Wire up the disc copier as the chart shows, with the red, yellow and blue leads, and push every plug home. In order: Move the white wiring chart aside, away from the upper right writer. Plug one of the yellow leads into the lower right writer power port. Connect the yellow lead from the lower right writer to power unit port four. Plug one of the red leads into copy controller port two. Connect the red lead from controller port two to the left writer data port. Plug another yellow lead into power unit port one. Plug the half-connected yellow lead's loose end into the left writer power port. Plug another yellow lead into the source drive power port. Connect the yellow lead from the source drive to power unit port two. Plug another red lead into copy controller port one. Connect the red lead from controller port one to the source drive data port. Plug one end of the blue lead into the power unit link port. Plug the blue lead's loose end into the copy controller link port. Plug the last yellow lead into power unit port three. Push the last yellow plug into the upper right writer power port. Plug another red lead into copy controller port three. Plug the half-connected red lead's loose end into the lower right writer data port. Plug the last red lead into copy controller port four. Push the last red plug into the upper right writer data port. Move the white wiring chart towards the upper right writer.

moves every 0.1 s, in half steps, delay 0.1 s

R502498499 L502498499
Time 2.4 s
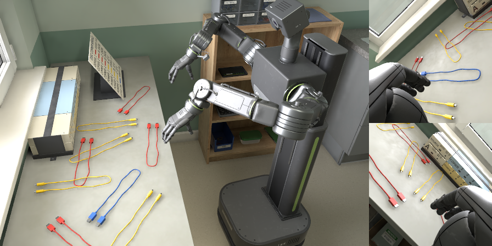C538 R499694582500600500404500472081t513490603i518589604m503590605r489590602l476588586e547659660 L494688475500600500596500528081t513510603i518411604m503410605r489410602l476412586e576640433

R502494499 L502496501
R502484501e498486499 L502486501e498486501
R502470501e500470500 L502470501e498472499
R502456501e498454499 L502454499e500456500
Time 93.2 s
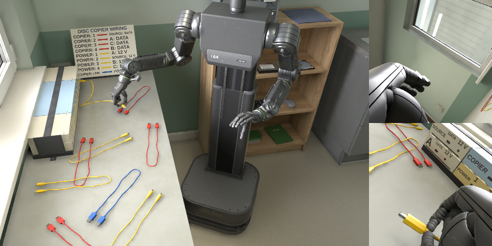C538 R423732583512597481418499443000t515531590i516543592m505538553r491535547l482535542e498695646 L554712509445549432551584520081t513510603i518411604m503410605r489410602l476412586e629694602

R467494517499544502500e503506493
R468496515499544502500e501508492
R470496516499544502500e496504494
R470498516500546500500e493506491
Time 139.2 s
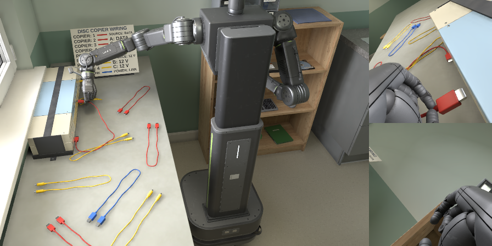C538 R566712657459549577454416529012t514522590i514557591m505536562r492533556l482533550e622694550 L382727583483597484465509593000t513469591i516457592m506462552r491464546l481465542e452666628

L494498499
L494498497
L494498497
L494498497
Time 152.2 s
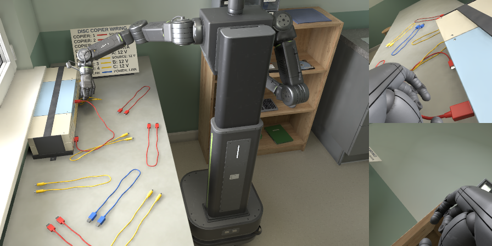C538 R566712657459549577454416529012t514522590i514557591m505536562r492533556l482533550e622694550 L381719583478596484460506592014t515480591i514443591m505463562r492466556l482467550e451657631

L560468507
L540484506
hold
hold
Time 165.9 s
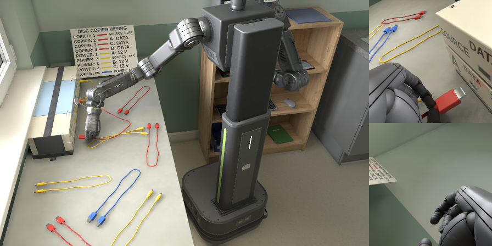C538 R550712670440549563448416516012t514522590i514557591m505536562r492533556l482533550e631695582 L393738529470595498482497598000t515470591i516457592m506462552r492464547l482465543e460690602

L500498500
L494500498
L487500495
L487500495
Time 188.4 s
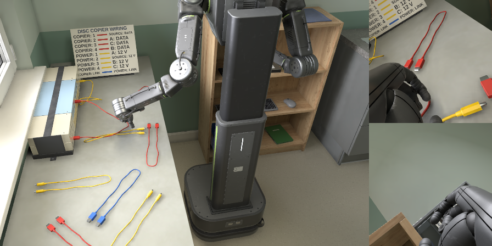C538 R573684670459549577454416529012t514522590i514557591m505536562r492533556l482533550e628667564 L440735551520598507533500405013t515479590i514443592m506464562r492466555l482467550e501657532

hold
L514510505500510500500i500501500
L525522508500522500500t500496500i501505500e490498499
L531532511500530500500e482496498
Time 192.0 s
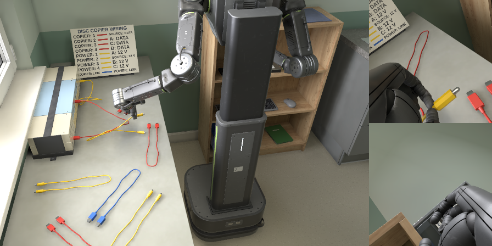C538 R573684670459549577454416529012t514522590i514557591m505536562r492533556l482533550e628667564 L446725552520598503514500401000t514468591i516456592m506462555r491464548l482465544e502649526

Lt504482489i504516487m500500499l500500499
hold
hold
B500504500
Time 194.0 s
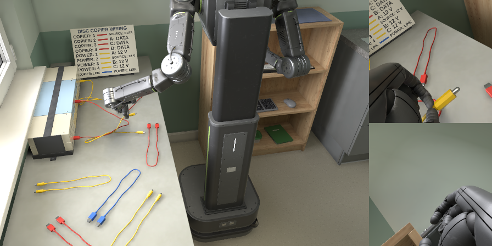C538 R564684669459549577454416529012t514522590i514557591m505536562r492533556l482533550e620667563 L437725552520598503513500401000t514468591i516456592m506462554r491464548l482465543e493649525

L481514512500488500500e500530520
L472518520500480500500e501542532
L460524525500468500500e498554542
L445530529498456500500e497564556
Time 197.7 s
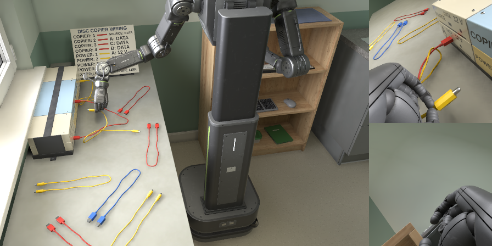C538 R564684669459549577454416529012t514522590i514557591m505536562r492533556l482533550e619667563 L396730569475597495481500598000t514468591i516456592m506462554r491464548l482465543e472671623

hold
L498492498
L490492495500498500500
L471518491
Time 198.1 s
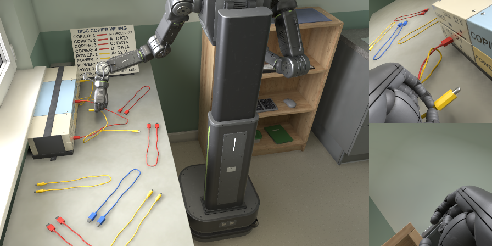C538 R564684669459549577454416529012t514522590i514557591m505536562r492533556l482533550e619667563 L396730569475597495481500598000t514468591i516456592m506462554r491464548l482465543e472671623

L455550490
L453558488
L461546491
L478524494
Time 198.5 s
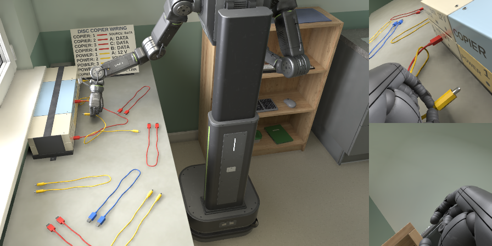C538 R564684669459549577454416529012t514522590i514557591m505536562r492533556l482533550e620667563 L389736567475597495480500598000t514468591i516456592m506462554r491464548l482465543e464671616

L492508499
hold
hold
hold
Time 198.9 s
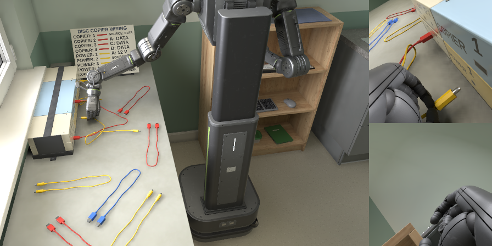C538 R564684669459549577454416529012t514522590i514557591m505536562r492533556l482533550e619667563 L386740567475597495480500598000t514468591i516456592m506462554r491464548l482465543e461671612

hold
hold
L496498500
L492496501
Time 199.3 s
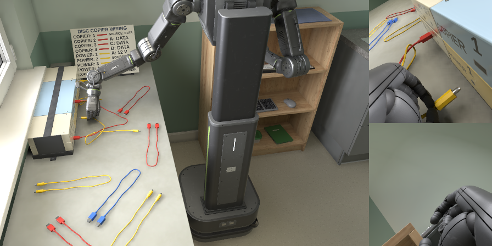C538 R564684669459549577454416529012t514522590i514557591m505536562r492533556l482533550e619667563 L386740567475597495480500598000t514468591i516456592m506462554r491464548l482465543e461671612

L488494503
L486494503
L488496501
L490496499
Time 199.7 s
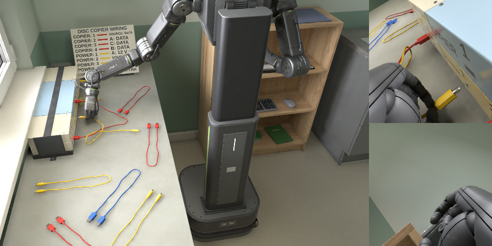C538 R564684669459549577454416529012t514522590i514557591m505536562r492533556l482533550e619667563 L384739567475597495480500598000t514468591i516456592m506462554r491464548l482465543e459670611

L492498497
L492498497
L494498497
L494498499
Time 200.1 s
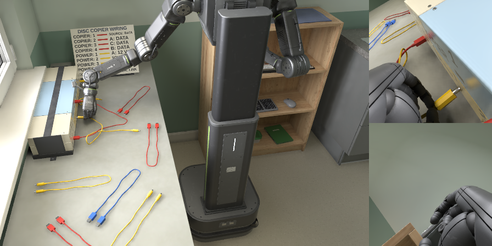C538 R564684669459549577454416529012t514522590i514557591m505536562r492533556l482533550e619667563 L382739567475597495480500598000t514468591i516456592m506462554r491464548l482465543e457669609

hold
L496496500
hold
hold
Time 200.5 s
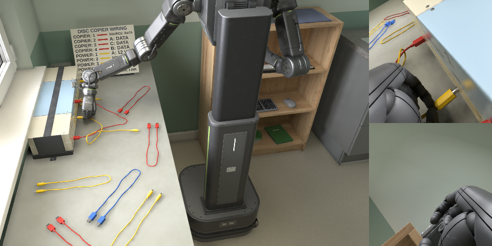C538 R564684669459549577454416529012t514522590i514557591m505536562r492533556l482533550e619667563 L382739567475597495480500598000t514468591i516456592m506462554r491464548l482465543e456669609

L496496498
L496492498
L496488496
L496486496
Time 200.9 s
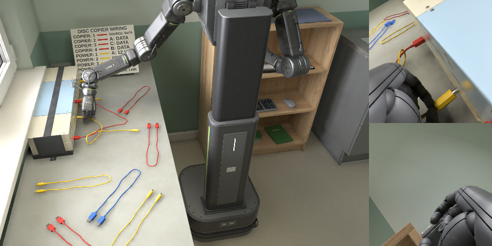C538 R564684669459549577454416529012t514522590i514557591m505536562r492533556l482533550e619667563 L381739567475597495480500598000t513468591i516456592m506462554r491464548l482465543e456668609

L494486495
L494486497
L492488497
L490490497
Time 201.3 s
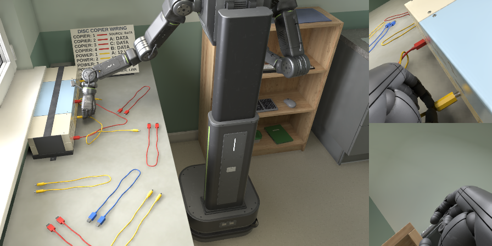C538 R564684669459549577454416529012t514522590i514557591m505536562r492533556l482533550e619667563 L381737567476597495480500598000t512468591i516456592m506462554r491464548l482465543e456668609

L488492497
L486494497
L486496497
L484496497
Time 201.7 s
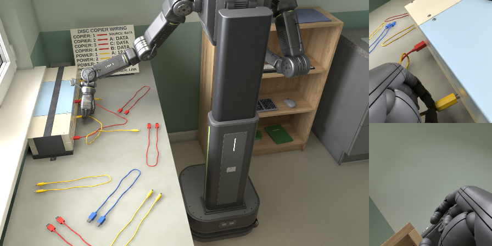C538 R564684669459549577454416529012t514522590i514557591m505536562r492533556l482533550e619667563 L381737566476597495480500598000t512468591i516456593m506462554r491464548l482465543e456668609

L482496496
L480496496
L484496497
hold
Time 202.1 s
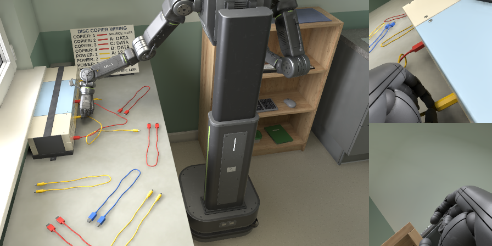C538 R564684669459549577454416529012t514522590i514557591m505536562r492533556l482533550e619667563 L380737566476597495480500598000t512468591i516456593m506462554r491464548l482465543e454667608

Lt505482488i504518486m500500499r500499499
hold
hold
L494496497t505485490i504516488m500500501r500501500
L504500500500500500500t503494495i501505494m500501504r500502502l500500502
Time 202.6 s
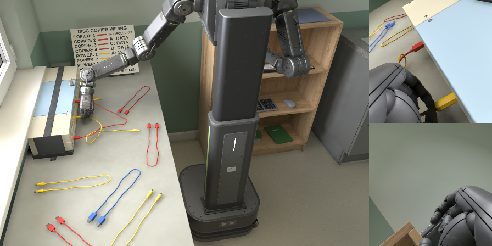C538 R565684669459549577454416529012t514522590i514557591m505536562r492533556l482533550e619667563 L380737566476597495480500598000t512468591i516456593m506462553r491463547l482465543e454667608

L506500501t502506499i499492498m500501507r500502506l501502504
Lt502511501i499487499m500501505r500502507l500501504
L506496501t501512502i498487500
L508492501t500507500i499493500m499500504r500500503l500500501
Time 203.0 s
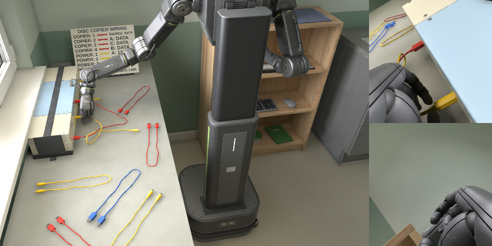C538 R564684669459549577454416529012t514522590i514557591m505536562r492533556l482533550e619667563 L380737566476597495480500598007t514475591i515446591m506464559r491466553l482467547e455668609

L512482501t500502499i500498500l500500501
L514468503l500500501
L520448504l500500501
L528432506l501500501e529498555
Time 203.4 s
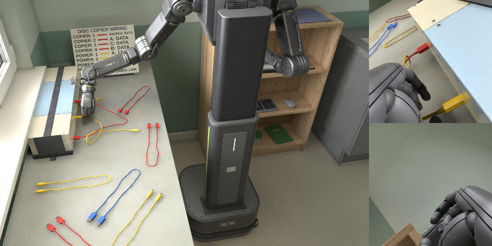C538 R564684669459549577454416529012t514522590i514557591m505536562r492533556l482533550e619667563 L382733567476597495480500598013t514479590i514442591m505464562r491466555l481466548e457668611

L542418506e537496563
L551416509
L549426508l500500501
L539444507e524486544
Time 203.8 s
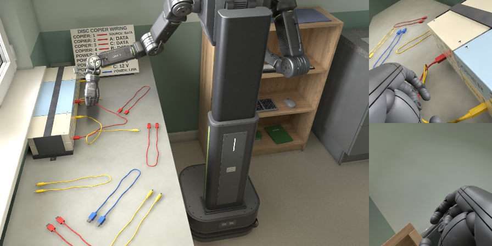C538 R564684669459549577454416529012t514522590i514557591m505536562r492533556l482533550e620667563 L389719568475597496480499598013t514479590i514442591m505464563r491466555l482467549e464668622

L526468502e511486531
hold
Ll501501500
hold
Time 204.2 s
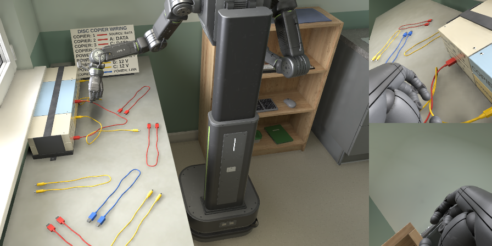C538 R564684669459549577454416529012t514522590i514557591m505536562r492533556l482533550e619667563 L393714569476597495480500598013t514479590i514442591m505464563r491466555l482467550e467666628

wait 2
L500494496498502500500
L495486488490508499500
L486472477480516498500e508520475
L479456466468526495500e516532459
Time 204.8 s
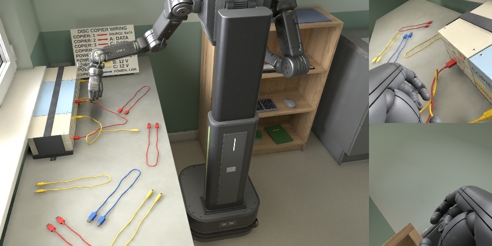C538 R564684669459549577454416529012t514522590i514557591m505536562r492533556l482533550e619667563 L393713568476597493481502598013t514479590i514442591m505464563r491466555l482467550e467666628

L473440460459534492500e521540444
L469428461447544487500e526544430
L467420469437552482500e532548414
L467420483426558475500e537548397
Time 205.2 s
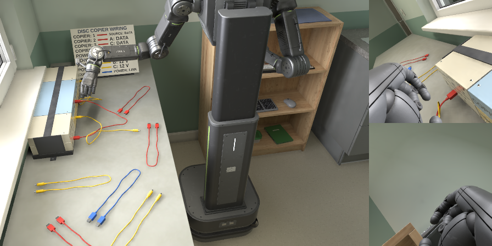C538 R564684669459549577454416529012t514522590i514557591m505536562r492533556l482533550e620667563 L388703561478594474502527596013t514479590i514442591m505464563r491466555l482467550e471673619

L474426500416562469500e545544379
L482438519409566462500e550536366
L487452553405578462500e559526355
L485462625406604468500e565514353
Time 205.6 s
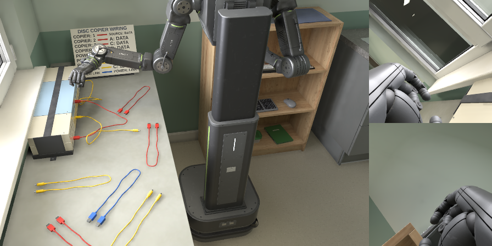C538 R564684669459549577454416529012t514522590i514557591m505536562r492533556l482533550e619667563 L382689559478576439543564564013t514479590i514442591m505464563r491466555l482467550e478681598

L497480715418636477500e565500359
L541512783433658480500e562486367
L612544821451672482500e555476376
L686560829473678484500
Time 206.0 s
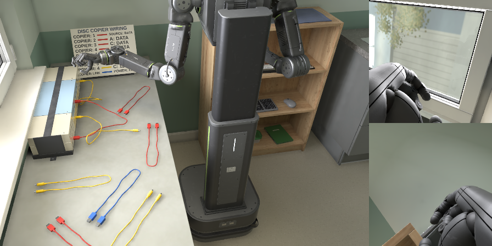C538 R564684669459549577454416529012t514522590i514557591m505536562r492533556l482533550e619667563 L381683592437546438571567478013t514479590i514442591m505464563r491466555l482467550e489682574

L752558805498678482500
L807546752514670473500
L839530682523658466500
L848508611526642460500
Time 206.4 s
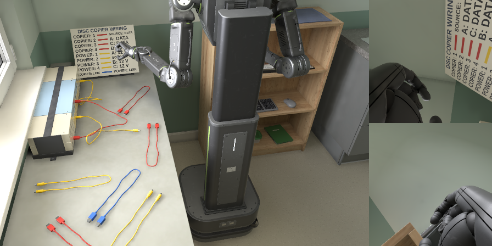C538 R564684669459549577454416529012t514522590i514557591m505536562r492533556l482533550e619667563 L421694650417551520516557420013t514479590i515442591m505464563r491466555l482467550e496677557

L829484551528626456500
L793464506528608456500
L741454477526588458500
L688452466521568464500
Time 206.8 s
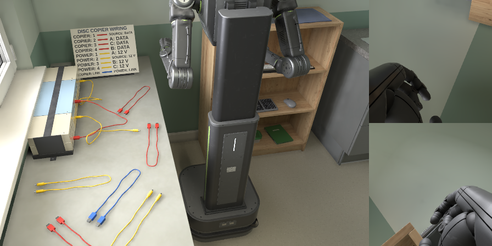C538 R564684669459549577454416529012t514522590i514557591m505536562r492533556l482533550e619667563 L482693666471558577472571436013t514479590i515442591m505464563r491466555l482467550e497670546

L633458468517550471500
L580470477512534481500
L537484489
L512494497
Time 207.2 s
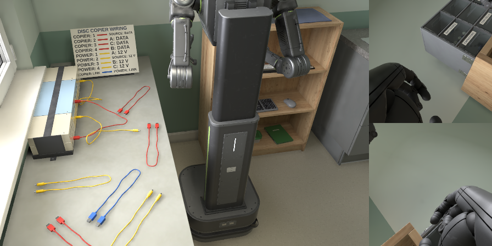C538 R564684669459549577454416529012t514522590i514557591m505536562r492533556l482533550e620667563 L511685660508551586467583455013t514479590i515442591m505464563r491466555l482467550e497667541

hold
hold
hold
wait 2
L498500502
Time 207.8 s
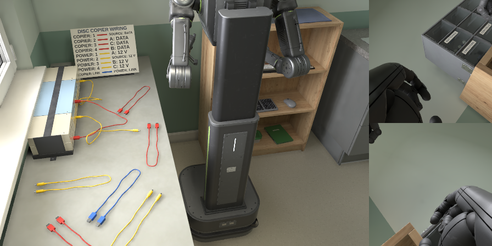C538 R564684669459549577454416529012t514522590i514557591m505536562r492533556l482533550e620667563 L513684660512549586467584457013t514479590i515442591m505464563r491466555l482467550e496667541

hold
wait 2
B500500501
B500500506
B499500514
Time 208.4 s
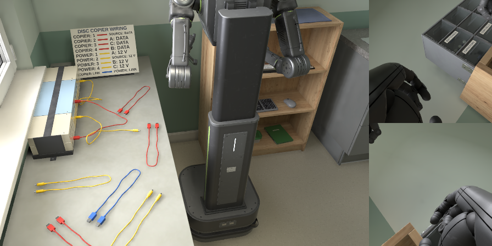C538 R564684669459549577454416529012t514522590i514557591m505536562r492533556l482533550e620667563 L512684660512549586467584457013t514479590i515442591m505464563r491466555l482467550e496667541

B499500523
B499500531
B498500538
B498500544
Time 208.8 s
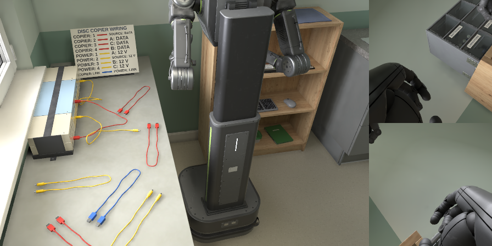C538 R559684669454549574452416526012t514522590i514557591m505536562r492533556l482533550e621667567 L507684657507549587470584455013t514479590i515442591m505464563r491466555l482467550e499667537

B498500551
B497500557
B497500563
B497500568
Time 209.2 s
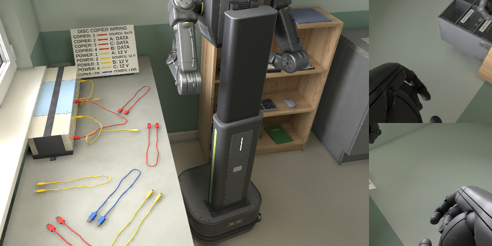C538 R545684668443549566449416519012t514522590i514557591m505536562r492533556l482533550e622667576 L497684648493549587477584451013t514479590i515442591m505464563r491466555l482467550e507667528

B497500572
B496500576
B496500579
B496500580
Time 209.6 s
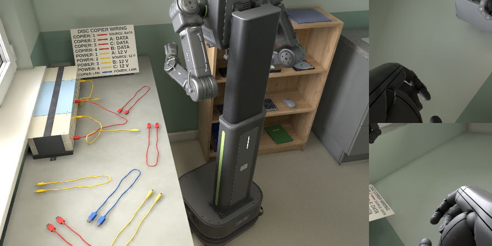C538 R527684663430549552446416507012t514522590i514557591m505536562r492533556l482533550e622667590 L484684632475549583488584447013t514479590i515442591m505464563r491466555l482467550e520667518

B496500582
B496500583
B496499582
B496499581
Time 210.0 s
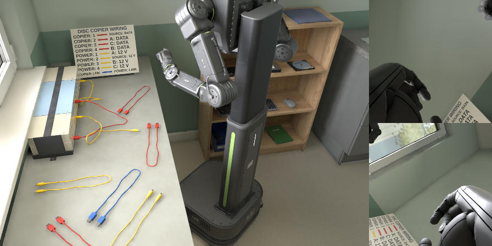C538 R508684652419549533446416493012t514522590i514557591m505536562r492533556l482533550e619667605 L474684612455549574502584446013t514479590i515442591m505464563r491466555l482467550e537667510

B497500579
B497500576
B497500573
B497500569
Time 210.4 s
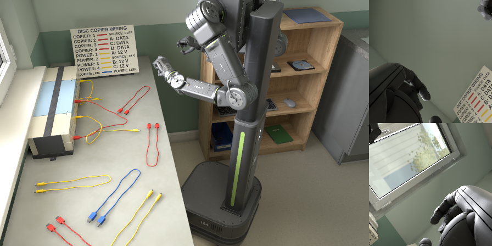C538 R493684638414549513449416481012t514522590i514557591m505536562r492533556l482533550e612667619 L470684591438549561515584448013t514479590i515442591m505464563r491466555l482467550e556667507

B497500565
B497500559
B497500553
B498500547
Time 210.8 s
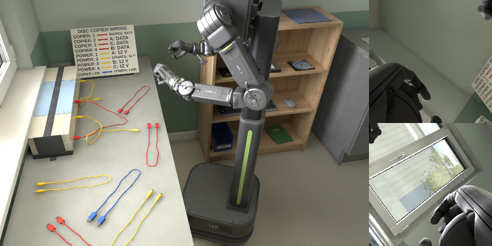C538 R484684623413549495454416471012t514522590i514557591m505536562r492533556l482533550e603667628 L470684572427549548525584452013t514479590i515442591m505464563r491466555l482467550e571667507

B498500540
B498500532
B499500524
B500500517
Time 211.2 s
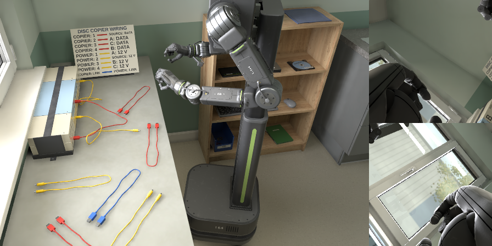C538 R479684614414549485458416465012t514522590i514557591m505536562r492533556l482533550e597667633 L472684561422549538531584455013t514479590i515442591m505464563r491466555l482467550e580667509

B500500509
B500500504
B500500507
B499501515
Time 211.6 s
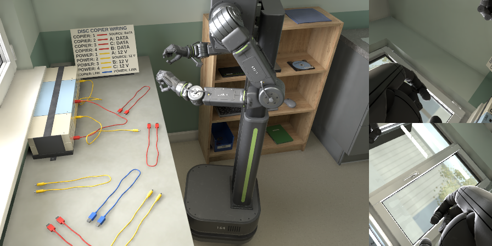C538 R478684611415549482459416464012t514522590i514557591m505536562r492533556l482533550e596667635 L473684558421549536532584456013t514479590i515442591m505464563r491466555l482467550e583667510

B499501523
B500501531
B500502538
B499502545
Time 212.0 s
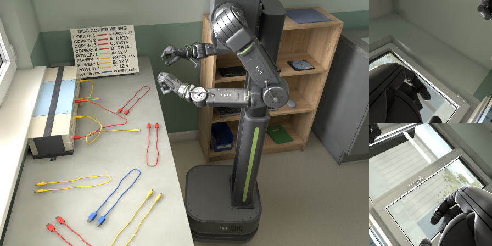C538 R476684605416549476462416461012t514522590i514557591m505536562r492533556l482533550e592667637 L474684552418549530535584459013t514479590i515442591m505464563r491466555l482467550e587667511

B499502552
B500502558
B500503563
B499503568
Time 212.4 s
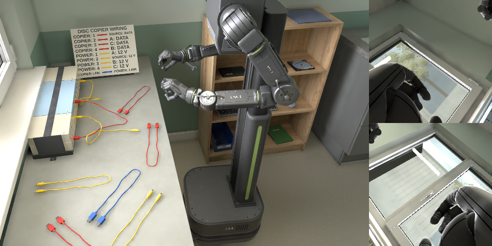C538 R473684591421549463468416456012t514522590i514557591m505536562r492533556l482533550e582667640 L479684538415549517541584464013t514479590i515442591m505464563r491466555l482467550e597667516

B499503573
L500500500 B499503576
B499504578
B499504581
